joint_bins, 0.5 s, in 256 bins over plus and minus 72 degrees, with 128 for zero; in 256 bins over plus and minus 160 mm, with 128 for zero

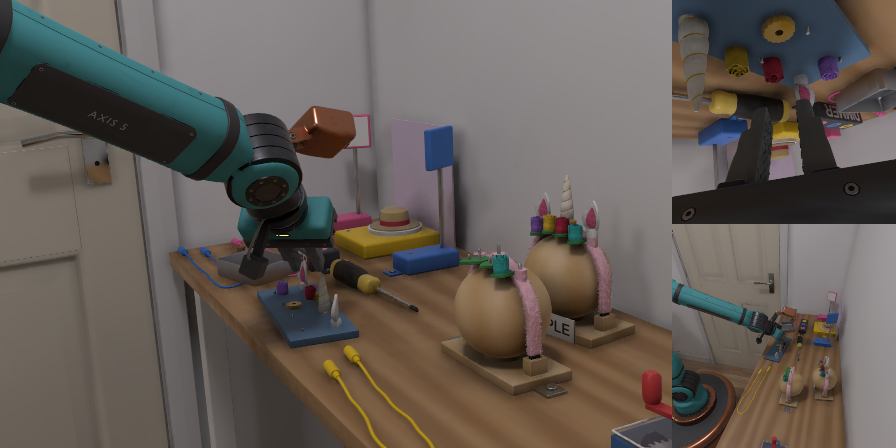R joints -14 -11 128 47 31 -66, 597 225 62, 48 52 -71, -73 68 0, 21. Base. Camera 130 -716 352, 47 85 -23, 87 -49 -6

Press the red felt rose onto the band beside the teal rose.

128 130 131 134 126 121 56 128 128 128
